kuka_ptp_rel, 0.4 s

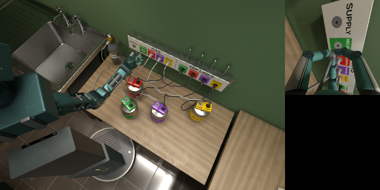R joints 66 26 75 29 -71 11, 403 -549 290, 51 -79 -34, -34 -55 76, 12, tips 0 -13 149, 13 8 149, -13 7 150. Torso joints 822. Base. Camera -305 -285 1293, 38 -15 -91, -41 -91 -2

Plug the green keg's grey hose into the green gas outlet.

PTP_REL {A1 -0.46, A2 2.19, A3 -6.35, A4 1.68, A5 6.84, A6 -3.76}
GRIP(21.8)
